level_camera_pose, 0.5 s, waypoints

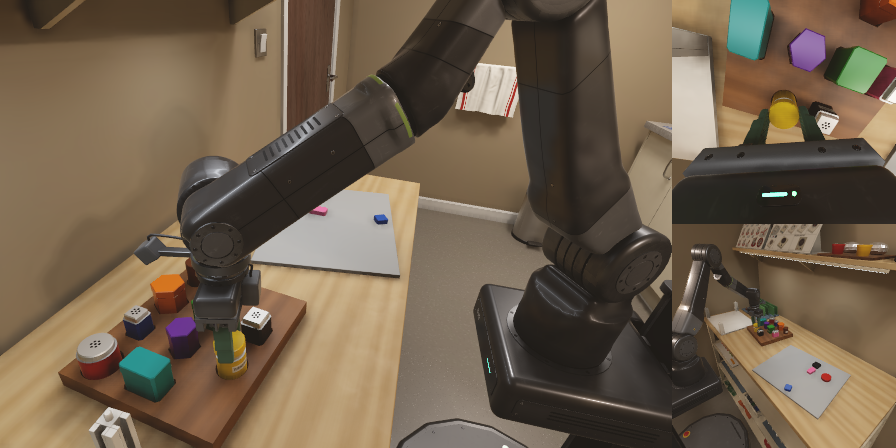R -118 411 370, 0 100 0, -6 0 100, 42. Camera 497, 4 50 87, 100 -8 0
R470603342500600500494500600042

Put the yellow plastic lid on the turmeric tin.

R471605342500600500494500600053
